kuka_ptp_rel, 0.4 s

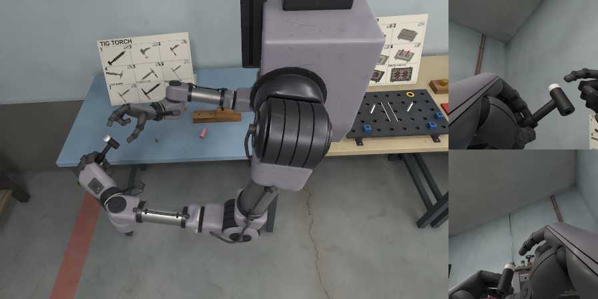R joints 0 4 101 112 -43 -57, 520 -55 1152, 39 90 -17, 59 -11 80, 42, tips 15 7 125, 24 85 125, 5 44 74, -11 40 66, -27 37 59. L joints 9 -2 90 95 -45 -57, 575 26 1113, 40 -85 -34, -62 2 -79, 14, tips 16 -30 124, 22 -60 125, 5 -60 125, -12 -59 121, -30 -55 109. Torso joints 642. Base. Camera 90 529 1803, 11 -62 -78, -99 -9 -7

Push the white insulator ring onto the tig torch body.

R: PTP_REL {A1 -0.01, A2 0.06, A3 0.01, A4 0.03, A5 0.01, A6 0.01}
R: GRIP(42.0)
L: PTP_REL {A1 0.00, A2 -0.05, A3 -0.01, A4 -0.02, A5 0.00, A6 -0.02}
L: GRIP(0.0)
L: SET_thumb({thumb_x -1.3, thumb_y -0.1, thumb_z 0.9})
L: SET_ring({ring_x 0.0, ring_y -1.3, ring_z 0.2})
SET_base({forward 0.0, left 0.0, turn_left 13.46})
